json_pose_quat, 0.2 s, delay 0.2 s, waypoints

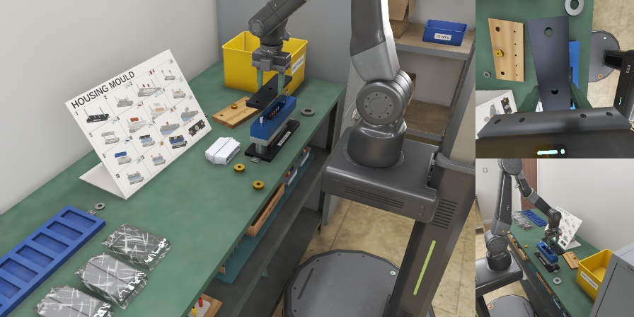R 418 -85 167, 0 0 -100, -100 0 0, 58. Base. Camera -60 1014 761, 39 -71 -59, -88 -47 -2
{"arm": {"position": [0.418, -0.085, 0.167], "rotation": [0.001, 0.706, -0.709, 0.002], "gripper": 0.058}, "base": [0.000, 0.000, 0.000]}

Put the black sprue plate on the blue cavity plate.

{"arm": {"position": [0.389, -0.055, 0.161], "rotation": [0.001, 0.706, -0.708, 0.002], "gripper": 0.048}}
